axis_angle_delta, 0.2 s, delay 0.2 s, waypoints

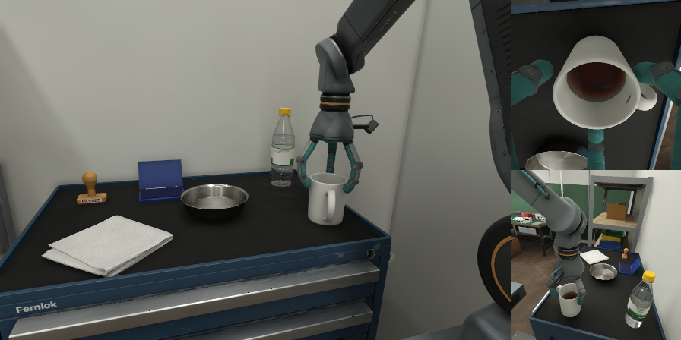R 91 -414 91, 0 1 -100, 56 83 1, 81, tips 0 -53 147, 41 24 147, -40 23 147. Camera 440 169 316, -29 -91 -30, -96 30 3

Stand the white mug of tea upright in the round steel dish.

position: 0.0 0.1 -2.2; rotation: -0.97 -0.23 -0.04 0.2; gripper: 7.1; thumb: 0.0 0.8 0.0; index: 0.1 0.0 0.0; middle: 0.4 -0.2 0.0
